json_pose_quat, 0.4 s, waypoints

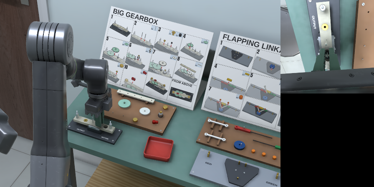R 501 73 55, 0 0 -100, 100 0 0, 8. Base. Camera -545 -489 1195, 71 28 -65, 38 -92 2
{"arm": {"position": [0.501, 0.073, 0.055], "rotation": [0.002, 0.709, 0.706, 0.002], "gripper": 0.008}, "base": [0.000, 0.000, 0.000]}

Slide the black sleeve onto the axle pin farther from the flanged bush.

{"arm": {"position": [0.501, 0.073, 0.052], "gripper": 0.024}}
